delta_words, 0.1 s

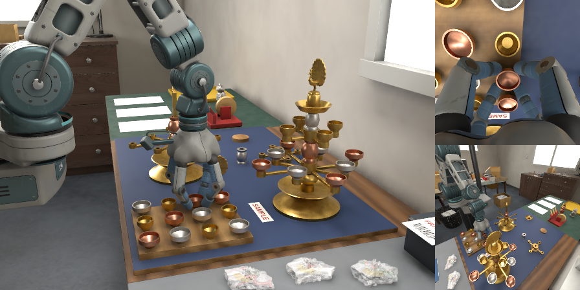R -51 412 832, 0 100 0, 50 0 87, 36, tips 0 -26 158, 28 0 158, 0 29 159, -27 0 159. Base. Camera 460, 0 33 94, 100 0 0

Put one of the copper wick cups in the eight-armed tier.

R down 1 close 16t500509496i487500494m500485494r514500494 B500500500
